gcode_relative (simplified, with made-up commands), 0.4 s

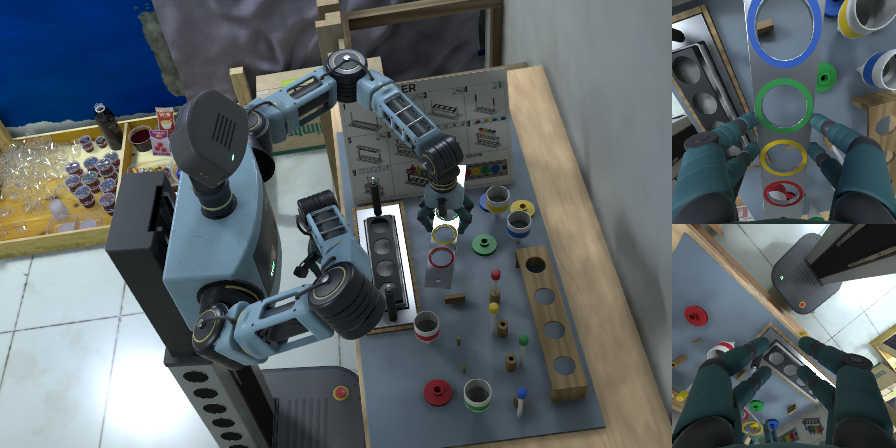R 233 3 241, 0 1 -100, -77 64 1, 29, tips 18 -23 131, 19 23 131, -19 22 131, -19 -22 131. L 472 183 161, 1 0 -100, 98 -18 1, 51, tips 18 33 130, 19 -34 131, -19 -34 131, -19 34 131. Base. Camera 432 -915 1601, -12 61 -79, 99 1 -14

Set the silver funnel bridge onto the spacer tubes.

T1 G91 G1 X0.0 Y0.0 Z0.0 A0.0 B0.0 C0.0 S29.6
T2 G91 G1 X-8.8 Y0.2 Z5.4 A-0.1 B-0.1 C-17.0 S36.2
